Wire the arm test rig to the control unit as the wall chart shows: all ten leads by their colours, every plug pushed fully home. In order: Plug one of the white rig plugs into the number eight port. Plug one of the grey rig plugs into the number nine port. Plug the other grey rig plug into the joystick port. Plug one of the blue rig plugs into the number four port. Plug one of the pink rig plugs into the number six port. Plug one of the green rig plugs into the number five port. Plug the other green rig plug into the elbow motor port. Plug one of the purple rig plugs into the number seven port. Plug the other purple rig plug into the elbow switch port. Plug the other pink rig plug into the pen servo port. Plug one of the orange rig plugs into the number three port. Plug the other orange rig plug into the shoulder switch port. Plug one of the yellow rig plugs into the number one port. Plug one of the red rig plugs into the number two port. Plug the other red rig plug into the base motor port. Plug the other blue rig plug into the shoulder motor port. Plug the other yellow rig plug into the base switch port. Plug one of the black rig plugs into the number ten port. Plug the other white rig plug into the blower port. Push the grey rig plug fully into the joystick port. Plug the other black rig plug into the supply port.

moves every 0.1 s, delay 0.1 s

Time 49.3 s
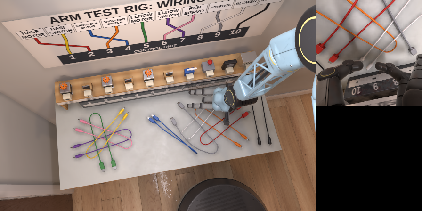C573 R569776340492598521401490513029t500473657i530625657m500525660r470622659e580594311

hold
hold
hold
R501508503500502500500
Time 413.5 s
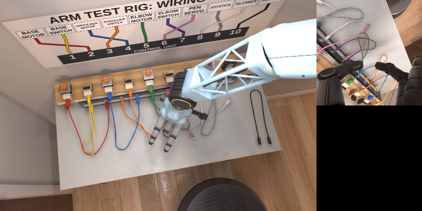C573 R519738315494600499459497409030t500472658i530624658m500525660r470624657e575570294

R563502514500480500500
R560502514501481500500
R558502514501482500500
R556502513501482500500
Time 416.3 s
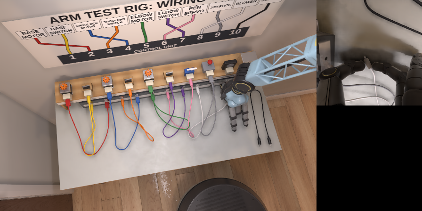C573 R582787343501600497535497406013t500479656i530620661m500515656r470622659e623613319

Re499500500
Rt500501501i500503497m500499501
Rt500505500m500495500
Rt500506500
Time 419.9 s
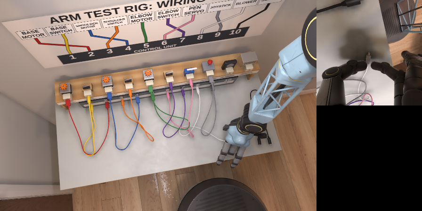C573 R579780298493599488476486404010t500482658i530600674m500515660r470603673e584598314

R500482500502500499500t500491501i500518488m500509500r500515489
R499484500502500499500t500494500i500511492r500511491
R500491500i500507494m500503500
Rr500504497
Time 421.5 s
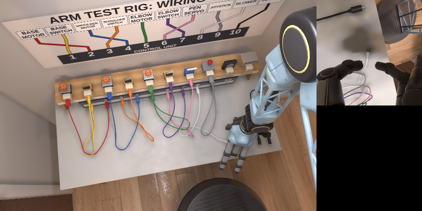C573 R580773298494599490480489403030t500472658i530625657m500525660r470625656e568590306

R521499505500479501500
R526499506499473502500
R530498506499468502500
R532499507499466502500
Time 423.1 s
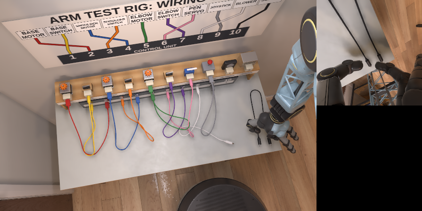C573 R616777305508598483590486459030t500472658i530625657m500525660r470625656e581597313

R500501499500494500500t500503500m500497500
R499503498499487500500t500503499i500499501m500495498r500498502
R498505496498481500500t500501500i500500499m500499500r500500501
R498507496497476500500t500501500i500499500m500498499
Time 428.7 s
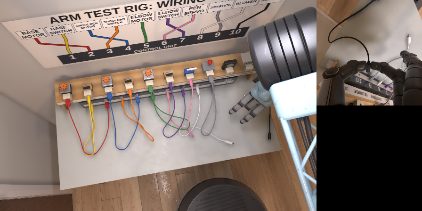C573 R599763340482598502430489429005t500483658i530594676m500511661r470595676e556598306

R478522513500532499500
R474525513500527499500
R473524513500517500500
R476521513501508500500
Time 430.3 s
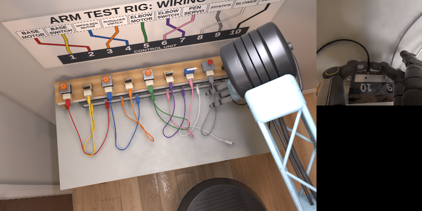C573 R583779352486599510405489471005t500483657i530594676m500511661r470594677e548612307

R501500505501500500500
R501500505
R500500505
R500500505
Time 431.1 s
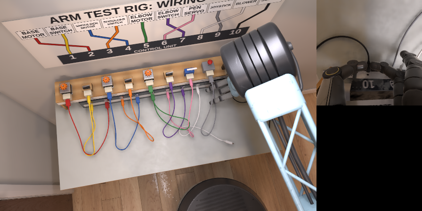C573 R583779356486598511405490471005t500483657i530594676m500511661r470594677e549613308

R500501504
R499502504
R499503503
R499503503
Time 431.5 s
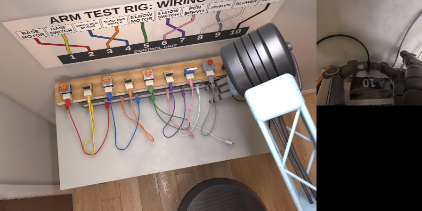C573 R583780358486598511405490470005t500483657i530594676m500511661r470594677e549614308

R499501504m500490495r500501499
R499499505
R498498504m500489494
R498497504t500509494m500486492
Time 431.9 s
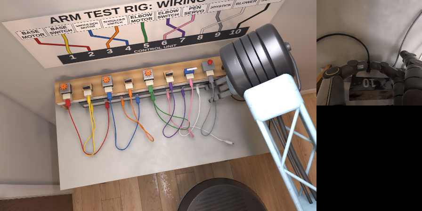C573 R583780359486598511405490470005t500484657i530594676m500512661r470594676e549615309

R498497504t500511493m500484491
R497498504501499500500t500512492m500482489
Rt500513491m500480488
Rt500515490m500478486
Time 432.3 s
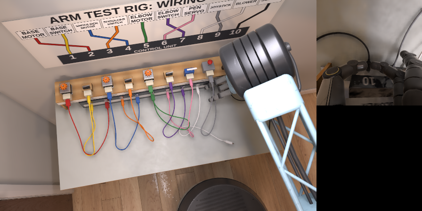C573 R582780360486598511405490470005t500483658i530594676m500511661r470594676e549614308

R497499502
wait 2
R496498502
R494498501
R494498502
R493498503500499501500
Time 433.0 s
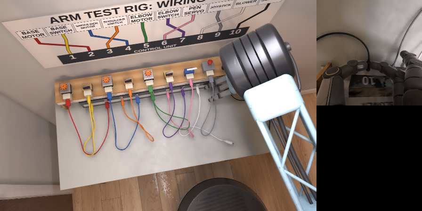C573 R582780360486598512405490470005t500483658i530594676m500511661r470594676e548614308

R494499504
R495499505
R495499505
hold
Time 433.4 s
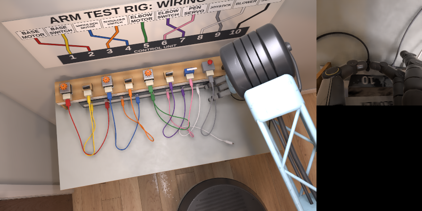C573 R582779360486598511405490469004t500482658i530594676m500510661r470594676e549614308

Rt500515491m500478484
hold
Rt500512493m500482488
R498499503t500505497m500493496
R500499500t500500499m500501500
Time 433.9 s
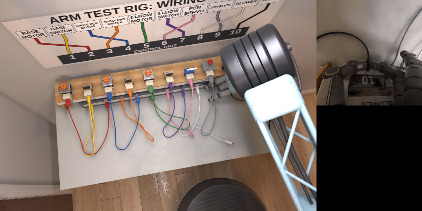C573 R582779360486598511405490469004t500482659i530594676m500510661r470594676e549614308

R501501496500501500500e496501498
R502503492500502500500t500499500m500501500e497502499
R503505489499503499500t500498500m500501500
R503506490499503500500t500496500m500503500
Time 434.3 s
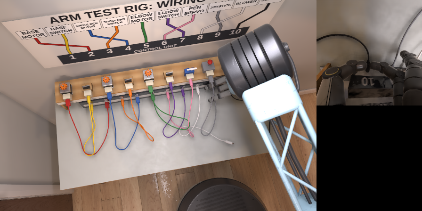C573 R582780359486598512405490470006t500482658i530594676m500511661r470594676e548614308

R502505494499502500500t500495500i500509496m500507500r500509496
Rt500498500i500519490r500519490
Rt500501500i500520488r500520488
Rt500504499i500521485m500497499r500521485
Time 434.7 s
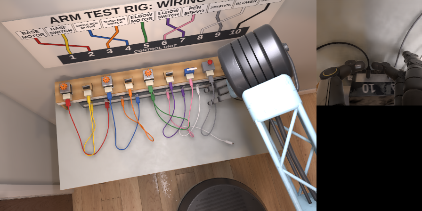C573 R583782356486598511404490473016t500478658i530603672m500517661r470604672e548615308

Rt500507500m500494499
Rt500506500m500494499
Rm500495500
Rt500504500m500495500
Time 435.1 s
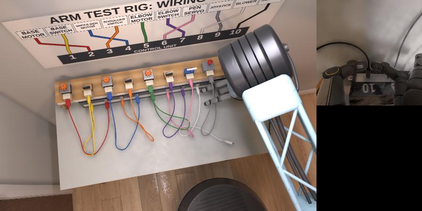C573 R583782356486598511404490473006t500483658i530623658m500513660r470624658e548615308

Rt500504500m500495500
Rt500504500m500499500
Rt500501498m500496498
Rt500503497i500494505m500493496r500495504
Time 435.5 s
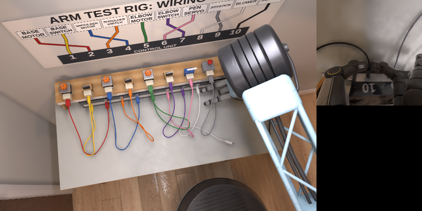C573 R583782356486598511404490473001t500486659i530624657m500510661r470624657e548615308

R499498502i500493506r500493506
R498496504i500492506r500492506
R498496506i500492506r500492506
R497498509t500504498i500492506m500493497r500492506
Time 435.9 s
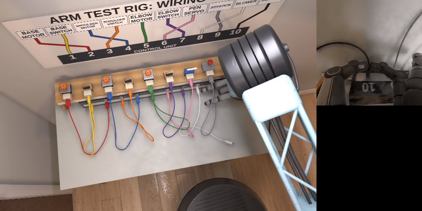C573 R583781356486598511404490473000t500486658i530617663m500509660r470618663e548615308

R496499511i500492505m500492496r500492505
R497499512t500505498i500492505r500492505
Rt500505497i500492505m500491495r500492505
R498499507i500492505r500492505
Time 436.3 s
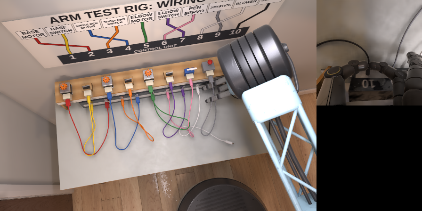C573 R582781358487599511404490473000t500486658i530607670m500510661r470608670e548615308

Ri500493504r500492504
hold
hold
R499498504t500502498i500505497m500495496r500506497
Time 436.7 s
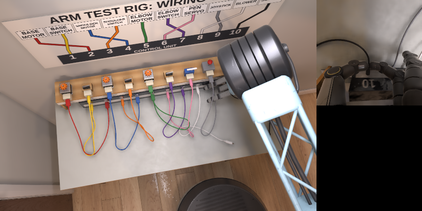C573 R582780358486598511404490473000t500486658i530599675m500510660r470598675e548615308

R501498500t500496500i500515491m500503499r500516490
R501498499t500492501i500520487m500510500r500521486
R502498498t500500501i500519486m500502500
R504491494t500499500i500512490m500503500r500511492
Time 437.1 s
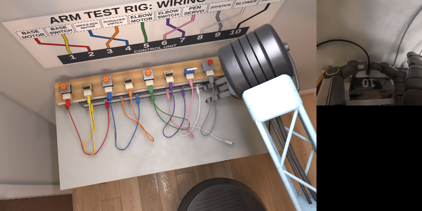C573 R582780358486598511404490473007t500483658i530612667m500513660r470612667e548614308

R509483490t500497500m500504500r500507495
R521483487500500499500t500492500m500508500r500505496
R532488484500501499500t500490500m500509500
R533489474499507499500t500493500
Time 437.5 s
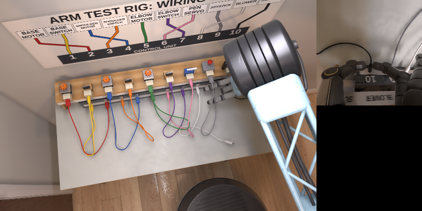C573 R587774354487599511404491473016t500479658i530624657m500519660r470625657e550609307

R527486462498514498500r500503497
R518484451497521498500e497477489
R511483446497527499500m500501500
R502488449496532499500
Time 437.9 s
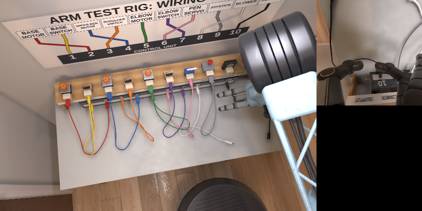C573 R599769339491599512401492493029t500473658i530624657m500525660r470622659e553601305

R495494456496536500500
R488498465497538500500
R484501472497538501500e499488493
R483502474497537501500
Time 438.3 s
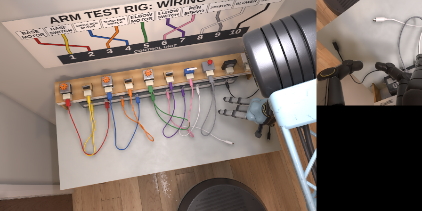C573 R598765319497599511411492545030t500472658i530624657m500526660r470622659e552592300

R483502474498537501500
R483502475498537502500
R483503475498537502500
R481508479499536502500
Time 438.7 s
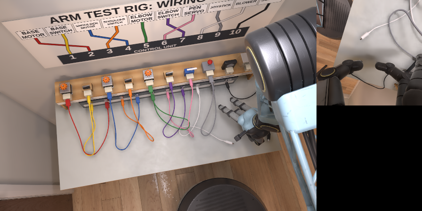C573 R590766308500600509450493586030t500472658i530624657m500526660r470622659e553588298

R477513482499535502500e492508501
R476517488499531502500e491513503
R478519493500526501500e492515505
R482517496500520501500e495513505
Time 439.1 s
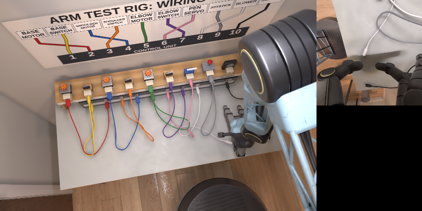C573 R581771300501600507502493600030t500472658i530624657m500526660r470622659e550591299

R486512497500514501500e495510503
R492506498500507501500e498505502
Re500501501
hold
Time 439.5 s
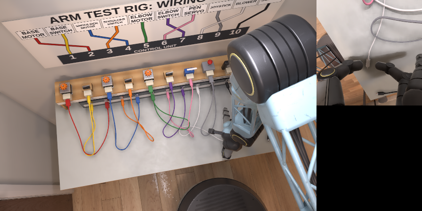C573 R575777299502600507524493597030t500472658i530624657m500526660r470622659e548596300

hold
R503508499500502500500t500502500m500499500r500502498
R506516499499504500500t500506500m500495500
R507519499499504500500
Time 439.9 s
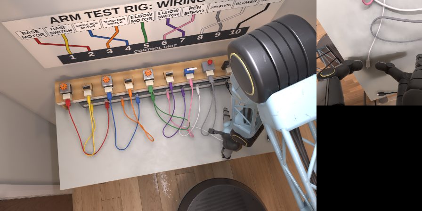C573 R575778299502600507526493596030t500473658i530624657m500525660r470622659e548597301

R505516499500503500500m500495500r500503497
R502513499t500503500
R500510500t500501499i500498502m500495498r500502498
R500506500t500499500i500501500m500499500r500504497
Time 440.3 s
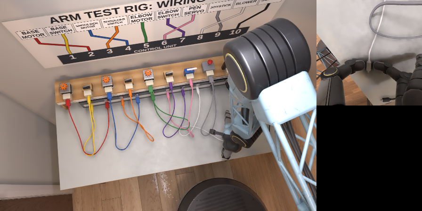C573 R577785298502600506530494595019t500478658i530624657m500520660r470621660e548605305

Rt500500499m500498499
Rt500504498i500496503m500493497r500500499
Rt500508496i500493506m500486493r500495504
Rt500513494i500493506m500481489r500492506
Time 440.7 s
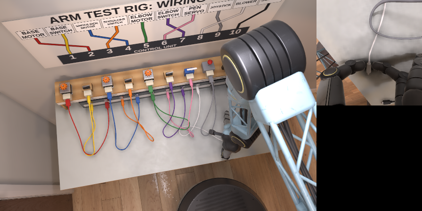C573 R577787298502600506530494595014t500479657i530622659m500516658r470623659e547606305

Rt500512495i500494504m500484492r500492506
Ri500495504m500483491r500492506
Rt500512495i500495503m500482490r500492505
R500500500t500512494i500493504m500480488r500492505
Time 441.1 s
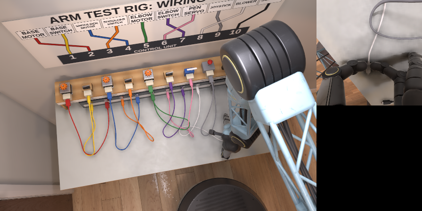C573 R577787298502600506530494595005t500483656i530612667m500512658r470613666e547606305

R500497500t500513494r500492505
R500493500i500492505r500492505
R500486500i500492505r500492505
R501482500i500493504m500479486r500492504
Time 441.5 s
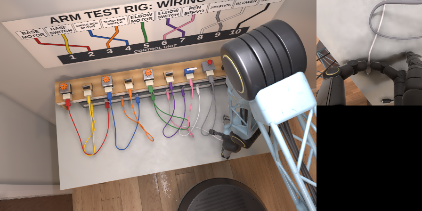C573 R577785298502600506530494595005t500484657i530605671m500512659r470604672e548605304

R501488500i500497501
R500496500
Ri500498501r500497501
Ri500496502r500498501
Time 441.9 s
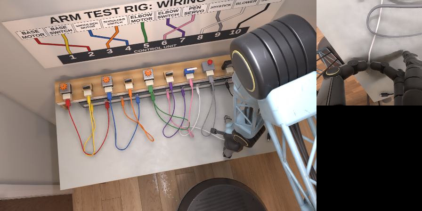C573 R577780298502600506530494595004t500484657i530599675m500512659r470596675e550599303

hold
R501500495499496501500e496500499
R502499487499491501500e492503497
R503497478499484501500e485503494
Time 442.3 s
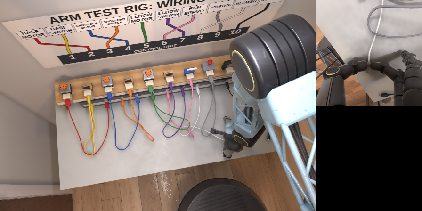C573 R578780298502600505527495596004t500484657i530596676m500512659r470595676e549599303

R505494472498477500500
R505486474498471500500
R505477481499467500500
R505466493501465500500e485473475
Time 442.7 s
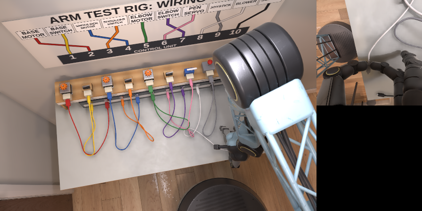C573 R579777287499600503494497600004t500484657i530595676m500512659r470594676e541600298

R504457505502464501500e496460472
R503455515502464502500e510454475
R504458523503465502500e520455480
R505464532504465504500e528463489
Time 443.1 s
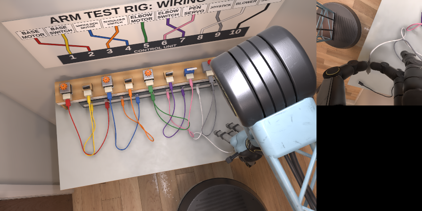C573 R580760288496600505443493582004t500484657i530595676m500512659r470594676e539584287

R505471541505465507500
R506478549505466509500
R507481553504467510500e537491513
R505487553503470510500t500511494i500499500m500478485e528502516
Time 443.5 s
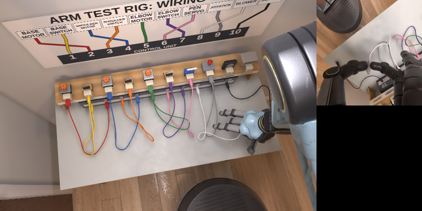C573 R582746305483598507410482540004t500484657i530595676m500512659r470594676e553571286

R502494553502474509500
R498502550500480507500
R496507546499485506500
R495510543500488505500
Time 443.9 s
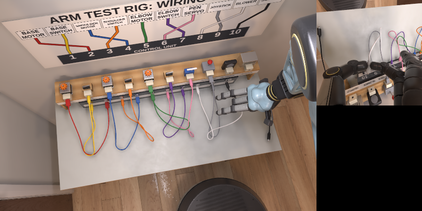C573 R583743327469595500405469502004t500484657i530594677m500512659r470594676e562575293

R493512541500490504500
R494512537500493503500
R494512532500495503500
R495511525
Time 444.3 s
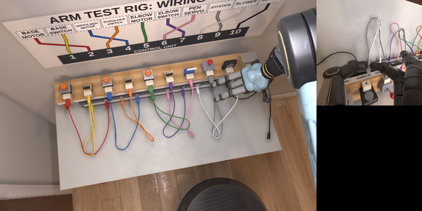C573 R580748345465593493408464487004t500484657i530594676m500512659r470594676e563587302

R497509518501499501500
R498505510
R500502503
R500500501
